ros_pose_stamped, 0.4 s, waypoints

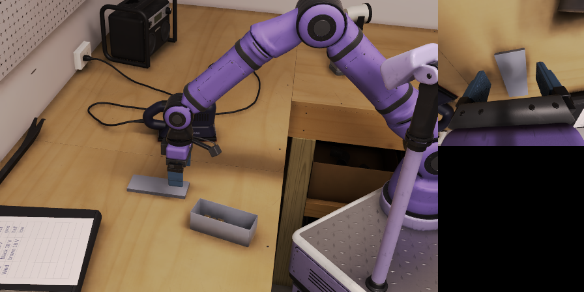R 644 431 68, -1 0 -100, -71 71 0, 86. Camera -393 1103 986, 66 -51 -56, -59 -81 5
pose: {position: {x: 0.6439, y: 0.4314, z: 0.0675}, orientation: {x: 0.381, y: -0.924, z: 0.000, w: 0.005}}
gripper: {position: 0.0865}

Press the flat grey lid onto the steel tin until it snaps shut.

pose: {position: {x: 0.6863, y: 0.4729, z: 0.0238}, orientation: {x: 0.382, y: -0.924, z: -0.003, w: 0.002}}
